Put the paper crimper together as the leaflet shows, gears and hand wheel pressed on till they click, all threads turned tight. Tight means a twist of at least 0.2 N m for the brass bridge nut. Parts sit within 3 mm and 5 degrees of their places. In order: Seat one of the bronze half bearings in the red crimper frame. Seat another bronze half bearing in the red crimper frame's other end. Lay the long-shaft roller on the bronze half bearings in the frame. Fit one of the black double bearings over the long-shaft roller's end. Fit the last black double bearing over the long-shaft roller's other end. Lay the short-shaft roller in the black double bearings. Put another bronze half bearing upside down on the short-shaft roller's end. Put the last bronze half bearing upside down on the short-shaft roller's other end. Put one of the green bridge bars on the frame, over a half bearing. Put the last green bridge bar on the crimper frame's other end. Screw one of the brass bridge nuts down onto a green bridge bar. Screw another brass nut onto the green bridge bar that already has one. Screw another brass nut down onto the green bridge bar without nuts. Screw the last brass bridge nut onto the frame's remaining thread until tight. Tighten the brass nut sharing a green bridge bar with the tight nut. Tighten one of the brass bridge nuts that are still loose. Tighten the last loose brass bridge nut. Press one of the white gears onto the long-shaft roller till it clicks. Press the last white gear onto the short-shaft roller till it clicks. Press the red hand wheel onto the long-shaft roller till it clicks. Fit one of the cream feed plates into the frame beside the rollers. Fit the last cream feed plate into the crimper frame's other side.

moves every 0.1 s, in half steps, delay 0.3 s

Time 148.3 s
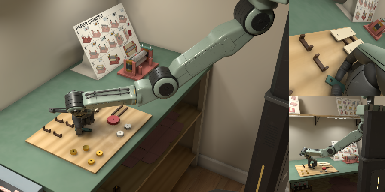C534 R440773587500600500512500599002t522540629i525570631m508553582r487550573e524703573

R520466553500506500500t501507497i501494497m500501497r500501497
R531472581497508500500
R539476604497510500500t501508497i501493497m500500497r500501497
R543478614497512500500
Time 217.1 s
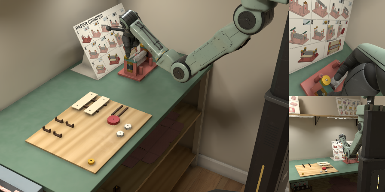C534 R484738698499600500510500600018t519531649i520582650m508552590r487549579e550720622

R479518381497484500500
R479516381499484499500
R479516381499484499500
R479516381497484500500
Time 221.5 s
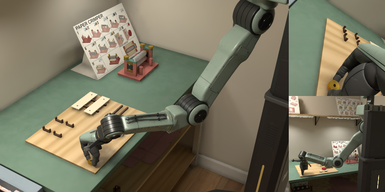C534 R456769536500600500437500578009t519536649i521575650m508553582r487549573e552723559

R520466587500498500500
R525478609m500501497r500501497
R526482616
R526484616501500499500
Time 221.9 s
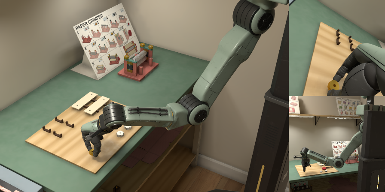C534 R458761544500600500437500578009t519536649i521575650m508553578r487550570e553724561

R525484615501498499500
R525484615
R525484615
R526484616503500500500
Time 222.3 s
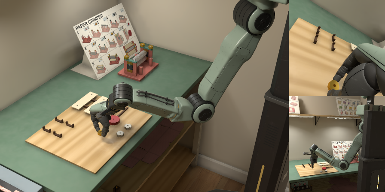C534 R464757569500600500436500577009t519536649i521575650m508554576r487551568e561731573

R528484615503498500500
R526484616
R526484616
R526484614501500499500
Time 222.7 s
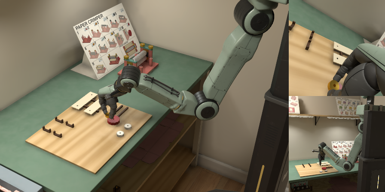C534 R470753598500600500435500576009t519536649i521575650m508554576r487551568e569735585

R526484614501498499500
R525482615
R526482616
R526484614503500500500
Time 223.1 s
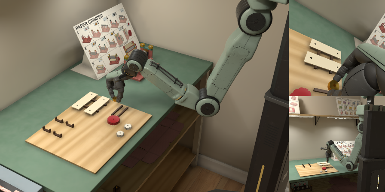C534 R476749624501600500434501575009t519536649i521575650m508554576r487551568e571736593

R526484614503498500500
R526484616
R526482616
R526482616
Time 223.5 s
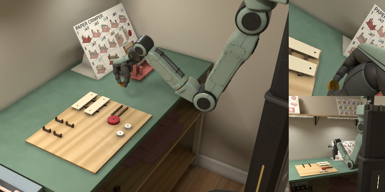C534 R481745649501600500433500574009t519536649i521575650m508554576r487551568e571735602

R525482615503498500500
R526484614
R526484611
R524484602
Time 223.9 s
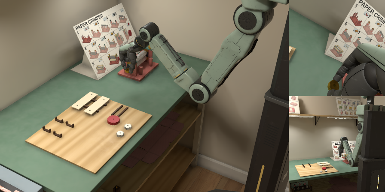C534 R487742675501600501432500573009t519536649i521575650m508554576r487551568e568732613

R521488588
R514502561
R506514533
R503512511
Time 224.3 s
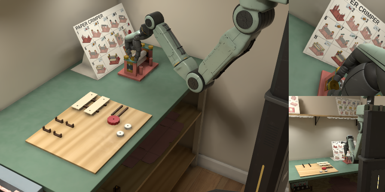C534 R492739696501600501432500573009t519536649i521575650m508554576r487551568e566728623

Rr500501499
R499500499500498500500t502510498
hold
R500500500
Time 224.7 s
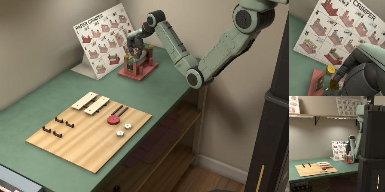C534 R493741703501600501432500573009t519536649i521575650m508554576r487551568e567726628

hold
R500504500
R500508500
R500510500
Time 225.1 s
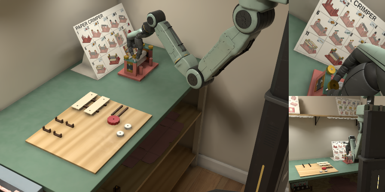C534 R493741703501600501431500573009t520536649i521575650m508554576r487552567e567726628

R500508500
R500506500
hold
hold
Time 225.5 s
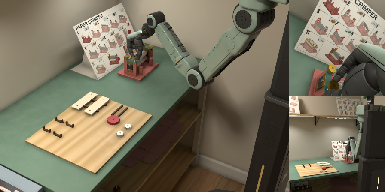C534 R493743703501600501431500573009t520536649i521575650m508554576r487552567e567727627

hold
R500504500499500499500
R500508500497500500500
R501508501
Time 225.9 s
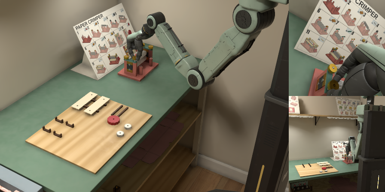C534 R493743703501600501431500573009t520536649i521575650m508554576r487552567e567727627

R503508500499504501500
R501504499499524501500t500510497i501491498
R500500500500546500500
R501500499500562500500
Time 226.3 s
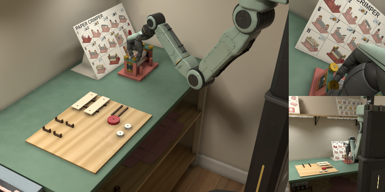C534 R493745703501600499432501573009t520536649i521575650m508554576r487552567e568727627

R501500499500570500500
R500500500501574499500
R500500500501578499500
R510500499501560499500t501505499i501495499
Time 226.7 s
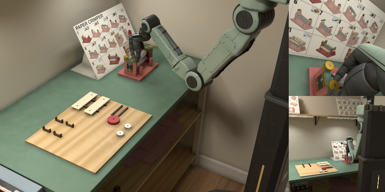C534 R494745703499600499470501595009t520537648i521576650m508554576r487552567e564727624

R527504496500528497500t500501500i500501500
R532504505500506497500t499500500
R522500526t499498500i499502500
R497500525i500503500m500501504r500498505
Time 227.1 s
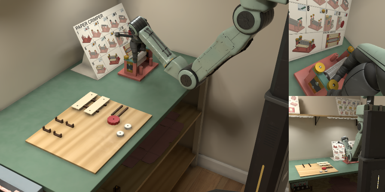C534 R496746702500600500512500599008t520537648i521575650m508554576r487552567e558724623

R469502505i500502500m500499505r500496508
R453500498i500501500r500497508
R449498510t507500501m500500503r500499505
R455498499t512505500m500500503
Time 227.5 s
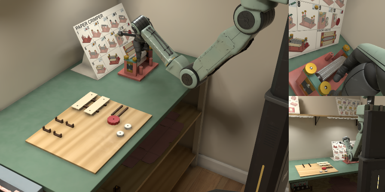C534 R497746706500600499512501599012t514534648i521578650m508554579r487550571e558723625

R471500461t512512499
R499502450t504507499m500500503r500500501
R529498478t499501500m500500503r500500502
R543498492t496499500
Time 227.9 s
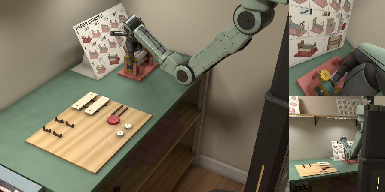C534 R488746702500600499511500599013t522534649i521578650m508553583r487549576e553721624

R548502487t497499500i500494499m499500503
R541502499i500490498
R525500540i501489498m500500502
R499500551i500496499
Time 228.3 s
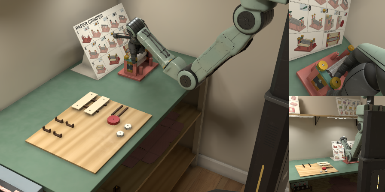C534 R494746700500600500511500599015t520535649i520586651m508553586r487549578e557724622

R471502522i500501500m500500502r500500501
R456500503
R452498510r500500501
R456500498t510507500
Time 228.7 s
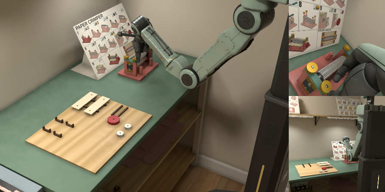C534 R496746706500600499511501599013t514532648i521576650m508553588r487549578e558723625

R472500463t510512499
R501500452t504507499
R529498478t499501500
R543500495
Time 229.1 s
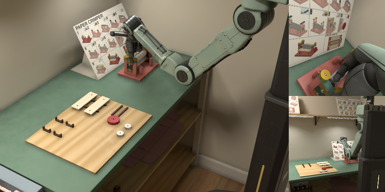C534 R488746702500600500511500599012t521534649i521577650m508553589r487549579e553721624

R551502487499502499500t498498500
R544502499t499499500i499491499
R526500539i500490499
R499500551i500496500
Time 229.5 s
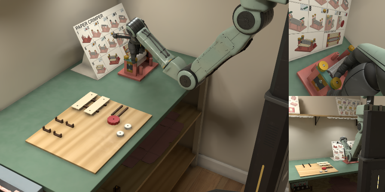C534 R495746699500600500511500599014t520535649i520585651m508553589r487549579e559725621

R471502522i500501500
R456500503
R452498510
R456498498t510507500
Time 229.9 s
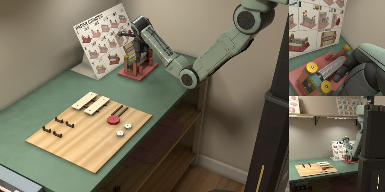C534 R497746706500600499512500599012t517533649i521576650m508553589r487549579e559724624

R471500461t510513499
R499502450t504507499
R530498479t500501500r500500501
R545500495t498499500
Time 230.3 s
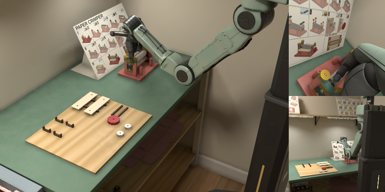C534 R488746702500600500511500599012t521534649i521577650m508553589r487549579e553721624

R551502487i499496499
R541502499t498499500i499491498
R525500540t499499500i500490498
R499500551i500496499
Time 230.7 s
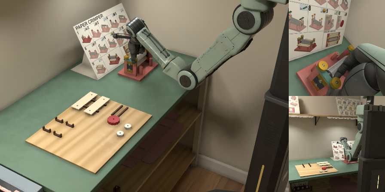C534 R494746700500600500511500599014t521536649i520585651m508553589r487549580e557724622

R471502522i500500501
R456500503i500502501
R452498510
R456500498t511507500
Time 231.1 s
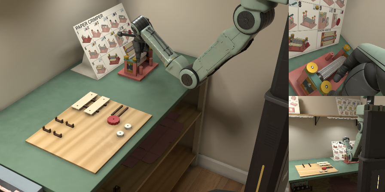C534 R496746706501600499512501599013t514532649i521576650m508553589r487549580e557723625

R472500463t510513499
R501500452t504507499
R529498478t499501500
R543500492i500497499
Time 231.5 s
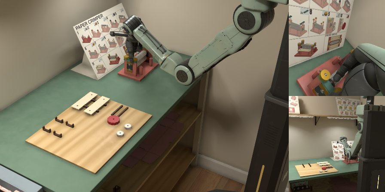C534 R488746704500600500511500599014t520533649i521578651m508553589r487549580e553720626

R548504487t497498500
R541502499i500490498
R523500539i500490498
R499500551i500496499
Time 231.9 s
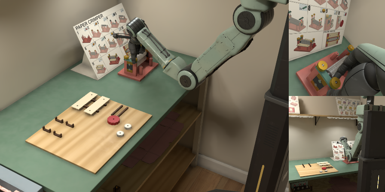C534 R496746699500600500512500599014t520536649i520584651m508553589r487549580e559725621

R473502524i500501500
R456500503
R450498509t507502500
R456498498t511507500
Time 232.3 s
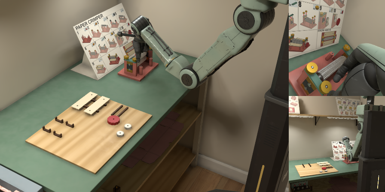C534 R496746706500600499512501599013t514532649i521576650m508553589r487549580e557723625

R472500463t510512499
R499502450t503506499
R529498478t499501500
R545498495t498499500
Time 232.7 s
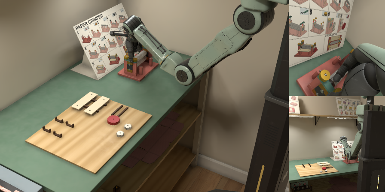C534 R488746702500600500511500599011t521534649i521577650m508553589r487549580e553721624

R553502488
R543502489t499499500i499492499
R522500512i500490499
R507500524i500496499
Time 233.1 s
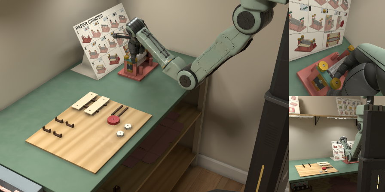C534 R495746699500600500511500599014t520535649i520585651m508553589r487549580e558725621

R500502517i500499500
Ri500502500
hold
hold
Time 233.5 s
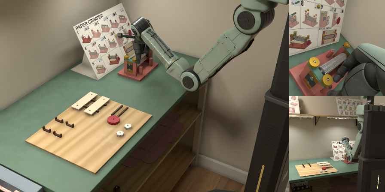C534 R498746702500600500512500599010t520535649i521576650m508553589r487549580e560725622

hold
R501502518
R499502534
R484500518
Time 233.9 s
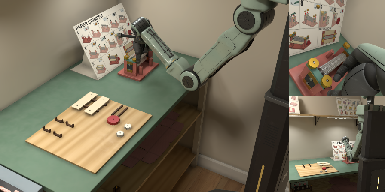C534 R498746702500600500512500599011t520535649i521577650m508553589r487549580e560725622

R463498497
R452498502
R450500512t508503500
R463500485t510509499
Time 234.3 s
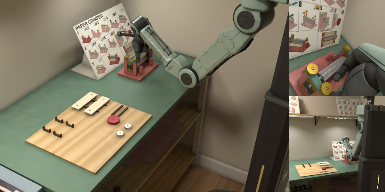C534 R496746705501600499512501599014t513532649i521578650m508553589r487549580e557723625

R485500450t507512498
R516498459t501503500
R538498488t498500500
R545500492i500496499
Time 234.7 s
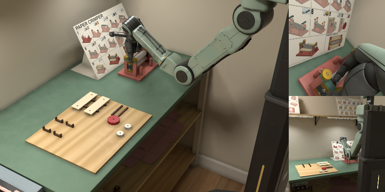C534 R488746701500600500512500599012t522535648i521579650m508553589r487549580e553722623

R547504488t498499500i499491498
R532502519t499499500i500489498
R512498553i500492498
R485500539i500499500
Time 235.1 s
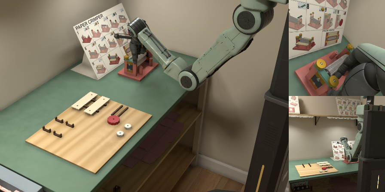C534 R496746699500600500512500599014t520535648i520584651m508553589r487549580e558725622

R463502508i500502501
R452500505
R450500509t509503500
R462498481t512510500
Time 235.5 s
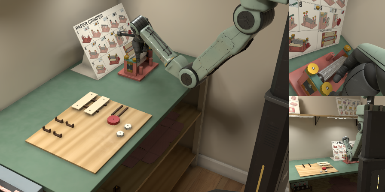C534 R496746706501600499512501599014t512532648i521576650m508553589r487549580e557723625

R484500449t509513499
R515500461t502504500
R538498491t498500500i500498499
R545500492t497498500i500496499
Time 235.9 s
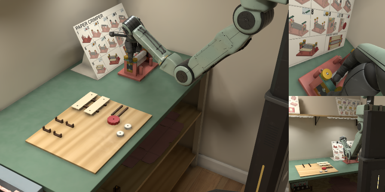C534 R488746702500600500511500599012t521534649i521577650m508553589r487549580e553720625

R548504484t498498500i499493498
R533500499i500489498
R512498521i500490498
R502500523i500498500
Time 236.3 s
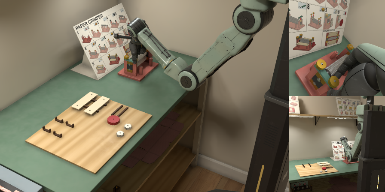C534 R497746699500600500512500599013t520535649i520583651m508553589r487549580e559726621

R500502511i500502500
hold
hold
hold
